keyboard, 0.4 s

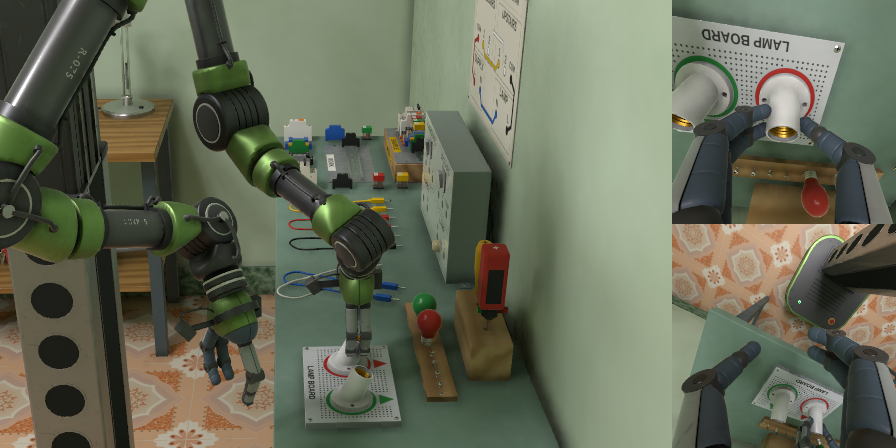R -138 791 1145, 0 100 0, -62 0 79, 51, tips 0 -35 145, 12 34 146, -12 34 146. L 44 848 1358, 0 100 -1, -9 1 100, 29, tips 0 24 145, 12 -22 146, -12 -22 146. Base. Camera 906, 1 42 91, 100 -1 0

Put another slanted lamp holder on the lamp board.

L> z8 thumb 0 14 3 index 0 -13 2 middle 0 -13 3
